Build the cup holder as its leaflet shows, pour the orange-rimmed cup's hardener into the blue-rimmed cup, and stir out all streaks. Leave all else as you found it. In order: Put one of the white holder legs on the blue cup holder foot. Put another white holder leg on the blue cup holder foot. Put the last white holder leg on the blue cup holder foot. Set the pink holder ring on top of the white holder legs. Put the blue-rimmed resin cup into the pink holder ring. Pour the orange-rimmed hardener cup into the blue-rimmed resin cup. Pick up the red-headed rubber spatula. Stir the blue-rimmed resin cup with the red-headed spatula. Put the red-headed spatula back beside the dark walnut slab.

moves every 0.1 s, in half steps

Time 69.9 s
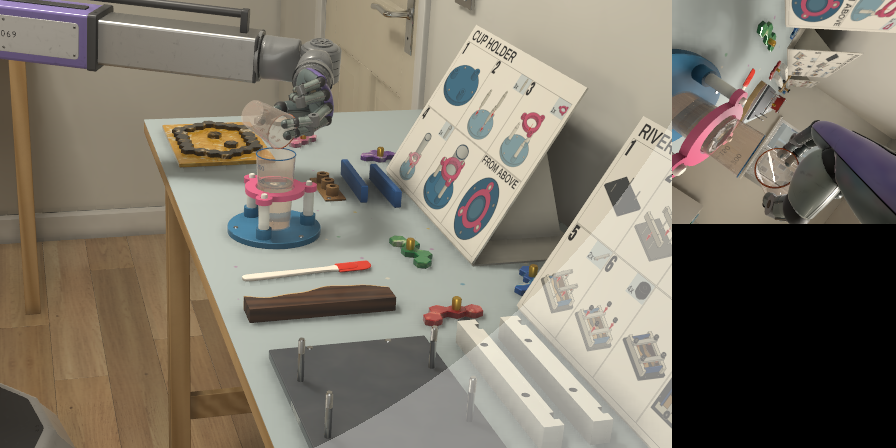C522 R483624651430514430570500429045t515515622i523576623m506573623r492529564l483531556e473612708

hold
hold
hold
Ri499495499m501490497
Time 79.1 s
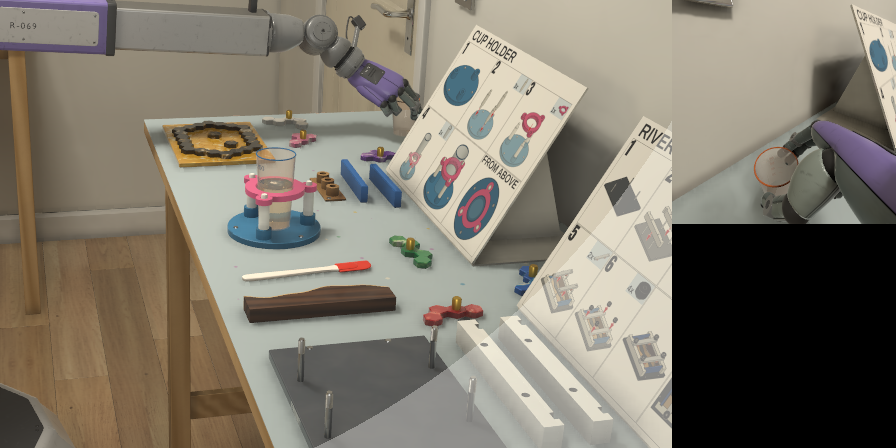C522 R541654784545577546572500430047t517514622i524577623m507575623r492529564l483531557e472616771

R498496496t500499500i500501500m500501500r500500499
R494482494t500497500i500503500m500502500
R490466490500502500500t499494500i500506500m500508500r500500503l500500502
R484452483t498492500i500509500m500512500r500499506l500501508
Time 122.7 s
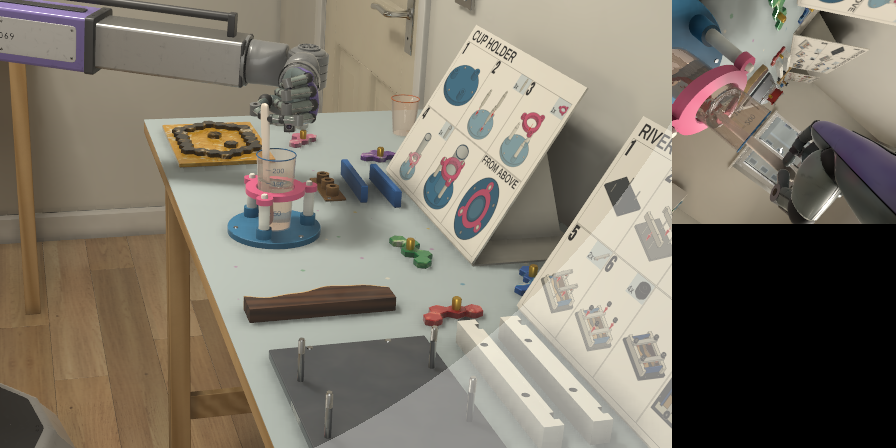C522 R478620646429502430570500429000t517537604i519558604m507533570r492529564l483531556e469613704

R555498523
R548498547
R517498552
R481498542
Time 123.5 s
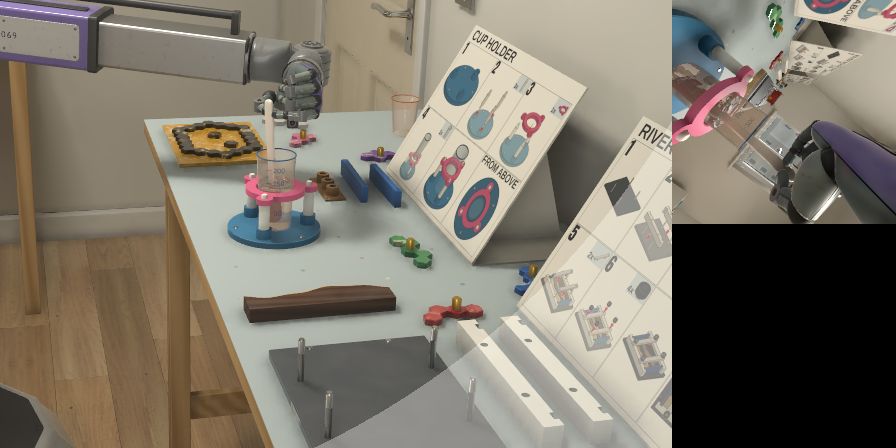C522 R477620651429502430570500429000t518537604i519558603m507533570r492529564l483531556e468613709

R514498458
R544498485
R554498521
R547498545
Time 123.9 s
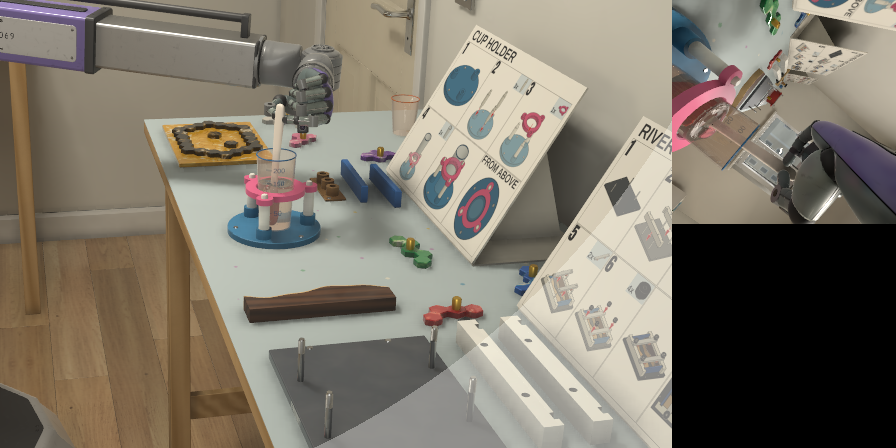C522 R483620647429502430570500429000t517536604i519558603m507533570r492529564l483531556e474613705

R517498552
R481498542
R451498510
R439498480
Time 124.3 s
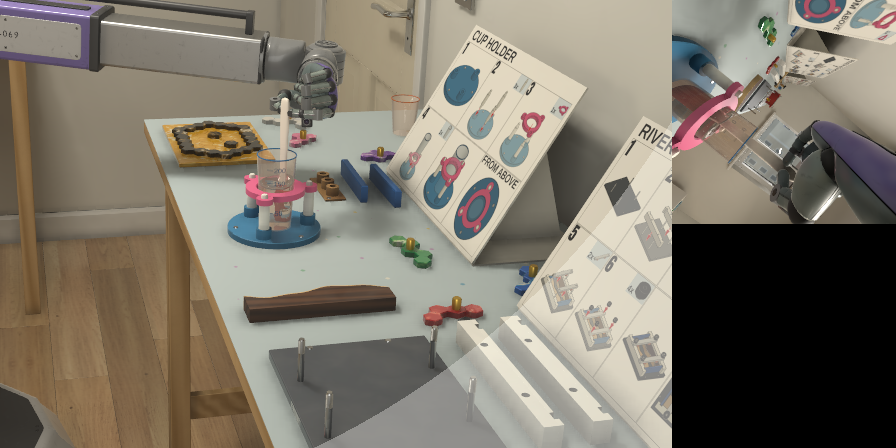C522 R482620655429502430570500429000t518537604i519558603m507533570r492529564l483531556e473613712

R452498453
R477498444
R514498458
R544498485
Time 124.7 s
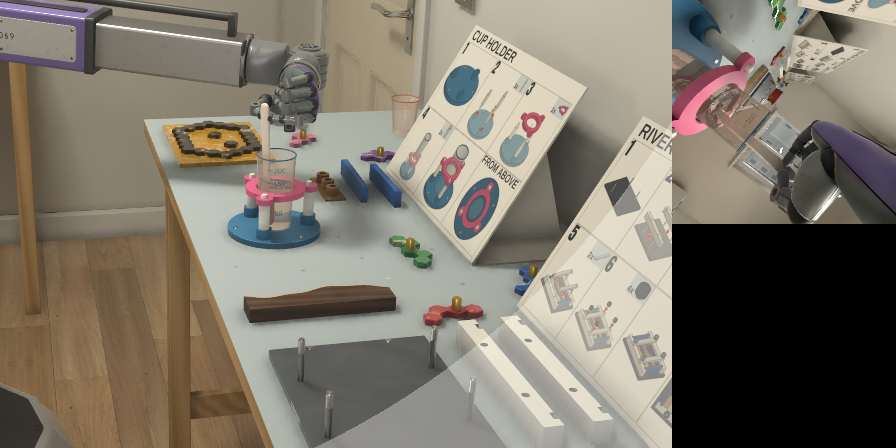C522 R478620646429502430570500429000t517537604i519558603m507533570r492529564l483531556e469613704

R556498520
R547498545
R515498553
R482498543
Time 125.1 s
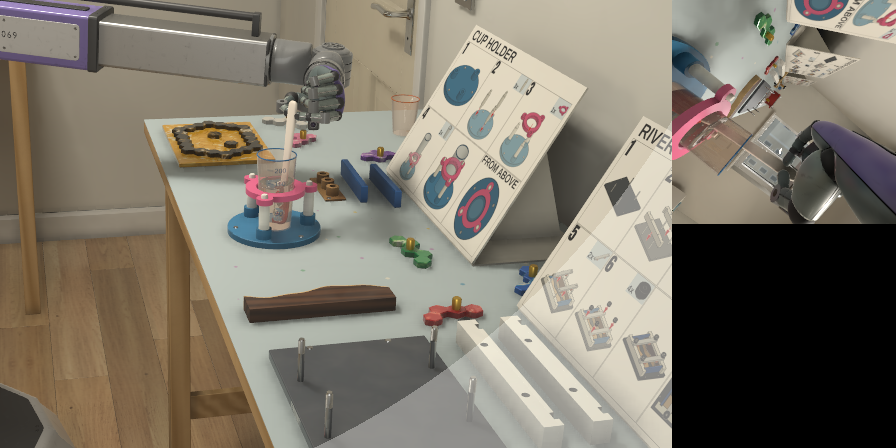C522 R486620651429502430570500429000t517536604i519558603m507533570r492529564l483531556e477613710

R451498510
R439498480
R452498453
R477498444
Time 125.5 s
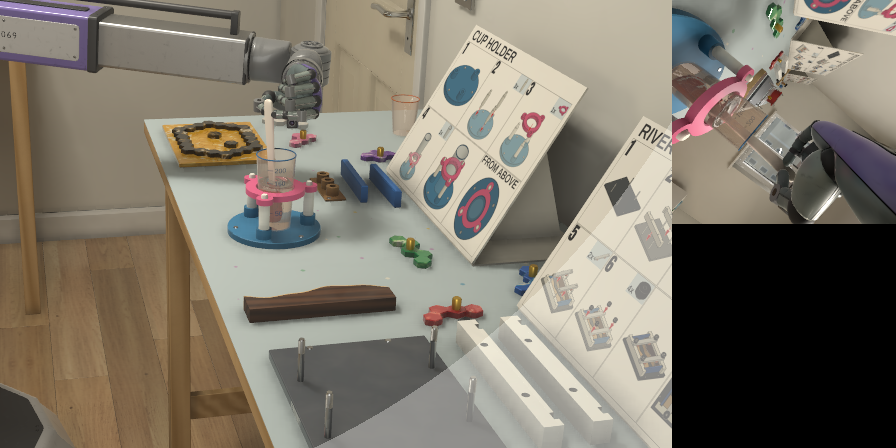C522 R477620651429502430570500429000t518537604i519558603m507533570r492529564l483531556e468613708

R515498460
R544498485
R556498520
R547498545
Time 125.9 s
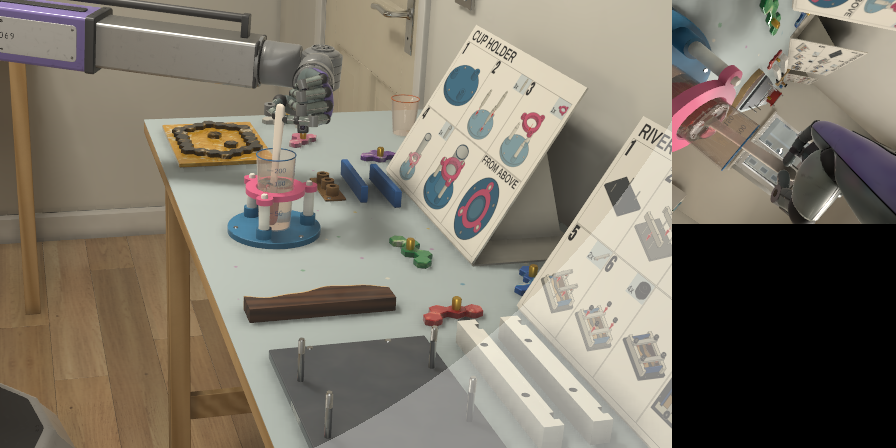C522 R484620647429502430570500429000t517536604i519558603m507533570r492529564l483531556e475613705

R515498553
R482498543
R451498510
R439498478
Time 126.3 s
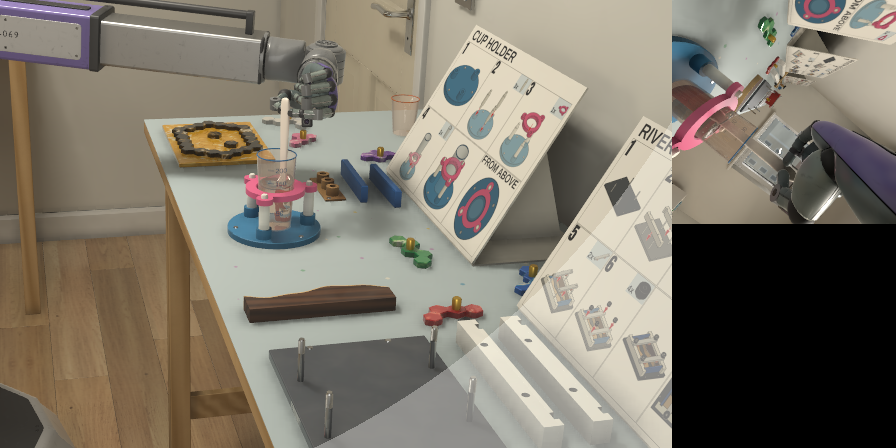C522 R482620655429502430570500429000t518537604i519558603m507533570r492529564l483531556e473613712

R452498453
R477498444
R514498458
R543498484
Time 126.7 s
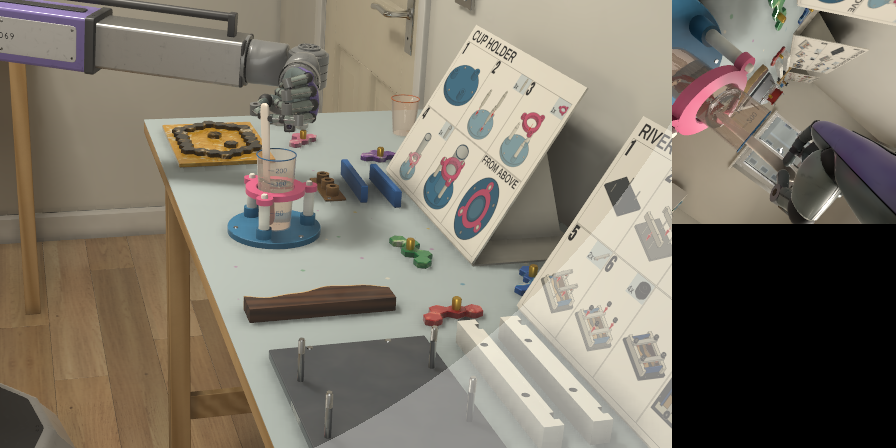C522 R477620647429502430570500429000t518537604i519558603m507533570r492529564l483531556e469613704

R556498520
R548498547
R515498553
R481498542
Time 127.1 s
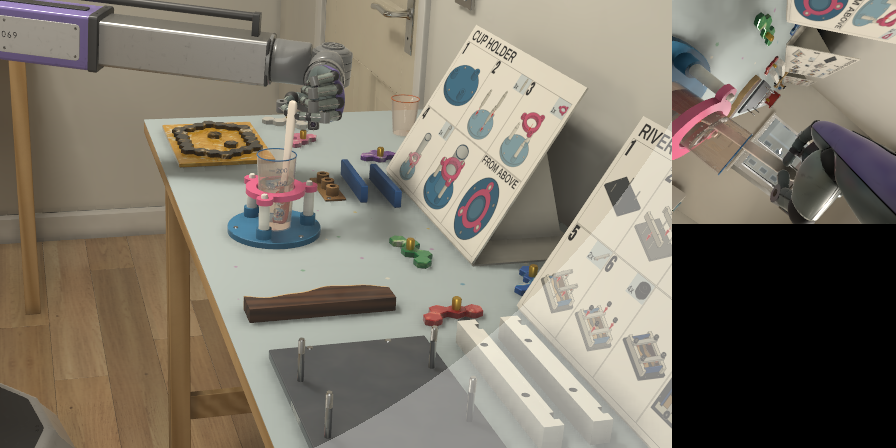C522 R486620651429502430570500429000t517536604i519558603m507533570r492529564l483531556e477613710

R451498510
R439498480
R452498453
R479498443
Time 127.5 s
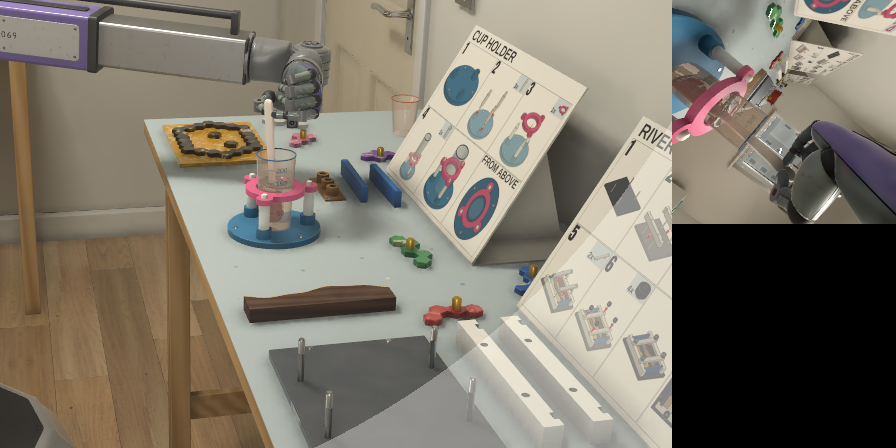C522 R478620652429502430570500429000t518537604i519558603m507533570r492529564l483531556e468613708

R515500460
R544498485
R554498521
R547498545
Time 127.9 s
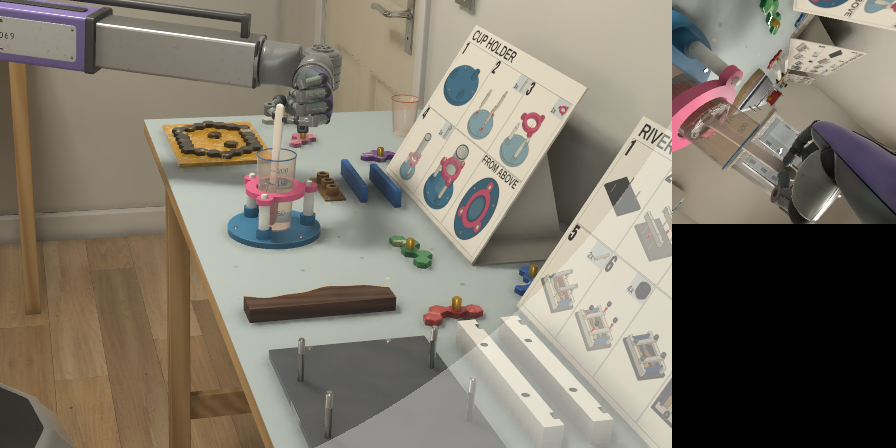C522 R482620646429502430570500429000t517536604i519558603m507533570r492529564l483531556e474613705

R515498553
R481498542
R451498510
R442498481t500503497i501495498
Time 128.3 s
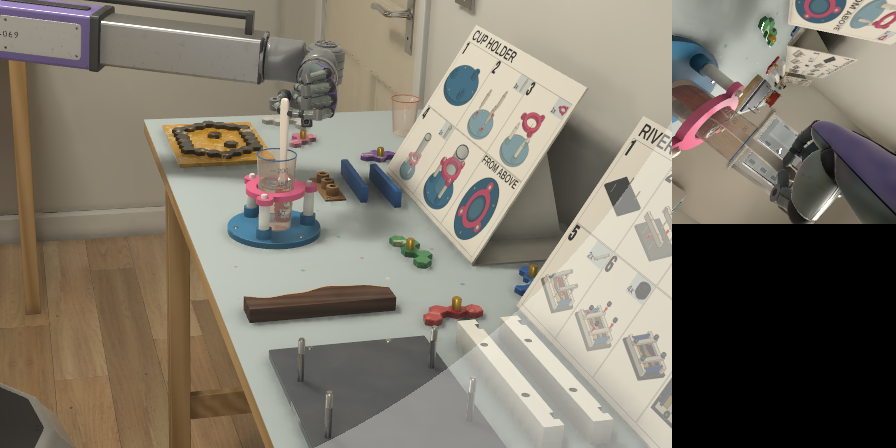C522 R482620655429502430570500429000t518537604i519558603m507533570r492529564l483531556e473613712

R460498460
R488498456
R503498471
hold
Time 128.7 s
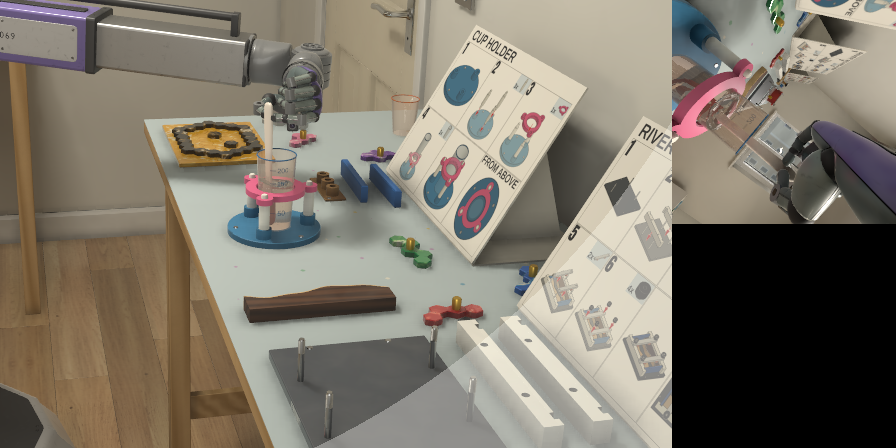C522 R478620648429502430570500429000t518537604i519558604m507533570r492529564l483531556e469613706

hold
R499498498
hold
hold
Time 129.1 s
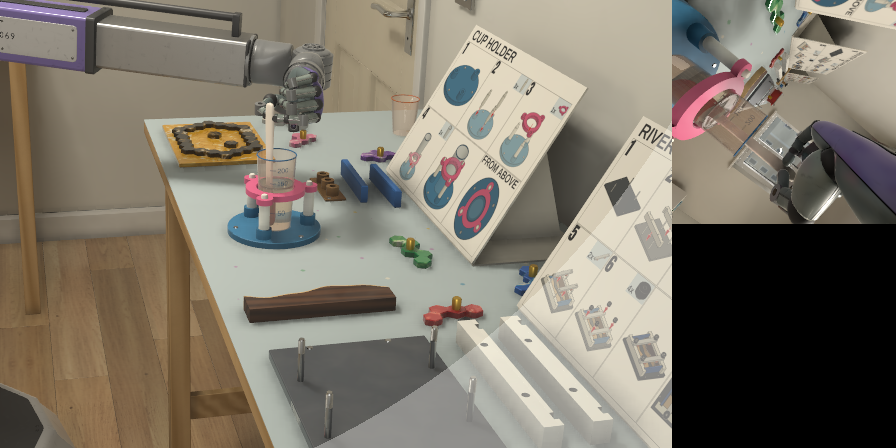C522 R478620648429502430570500429000t518537604i519558604m507533570r492529564l483531556e469613706

hold
R496498497
hold
hold
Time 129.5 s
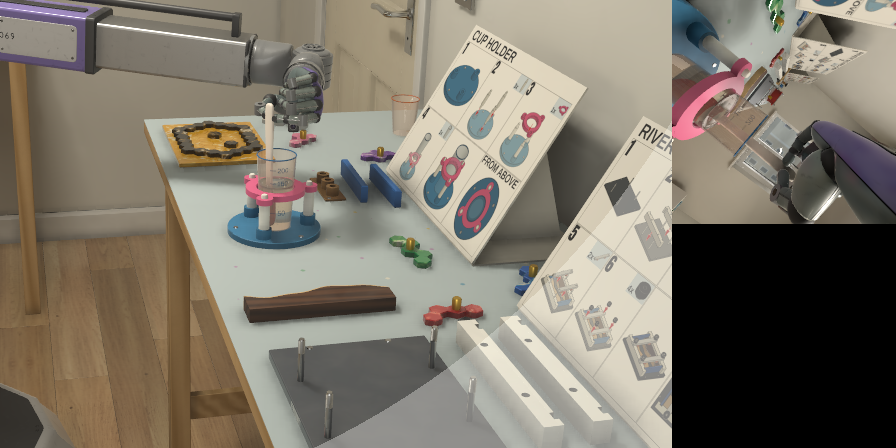C522 R478620647429502430570500429000t518537604i519558604m507533570r492529564l483531556e469613706

hold
R514498492
R530498488
R544498510
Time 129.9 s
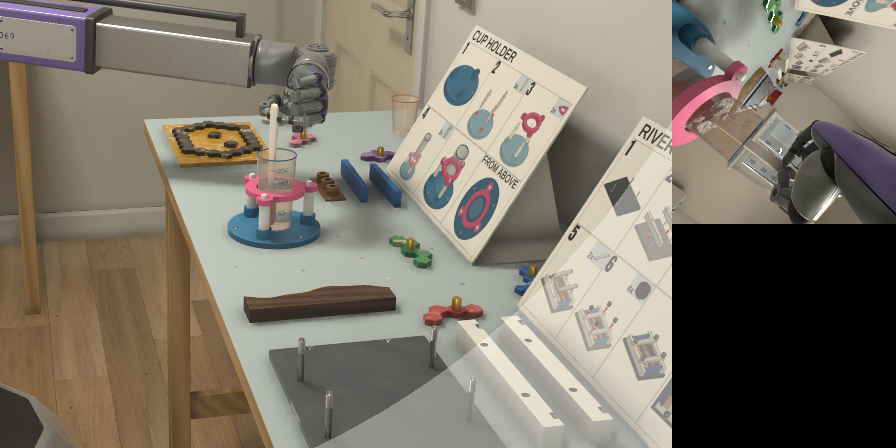C522 R481620646429502430570500429000t517537604i519558604m507533570r492529564l483531556e472613705

R541498539
R517498552
R481498542
R451498510
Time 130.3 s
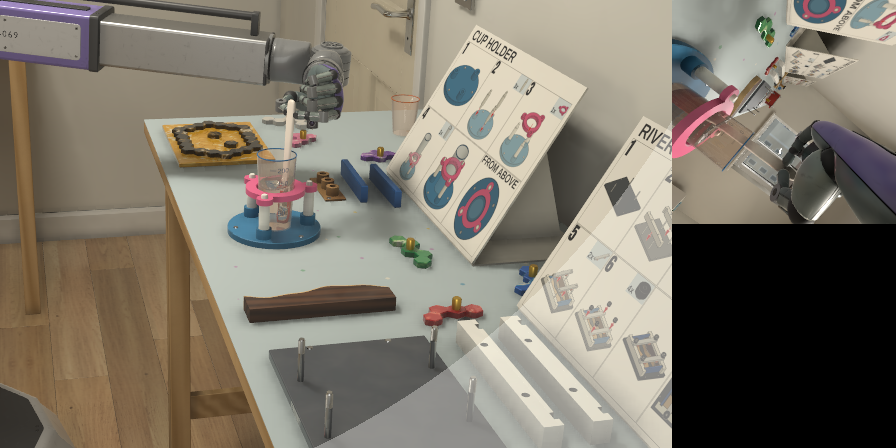C522 R485620654429502430570500429000t518537604i519558604m507533570r492529564l483531556e476613711

R438498481
R450498454
R477498444
R517498459
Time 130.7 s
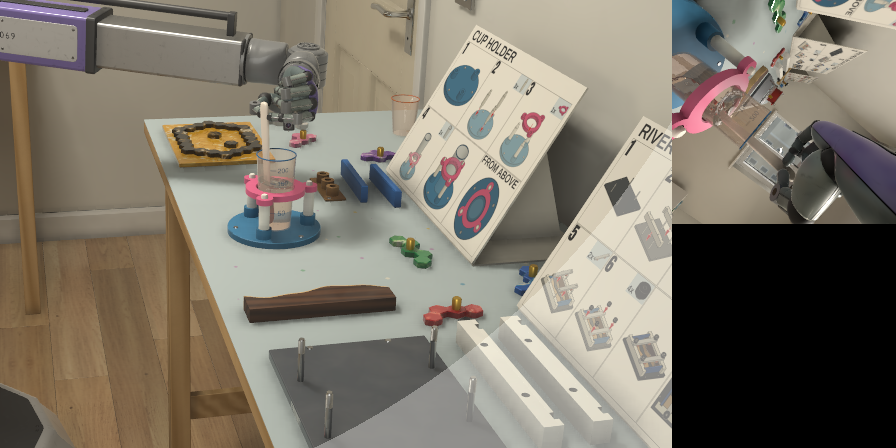C522 R476620648429502430570500429000t518537604i519558604m507533570r492529564l483531556e467613706

R544498485
R554498521
R547498545
R517498552
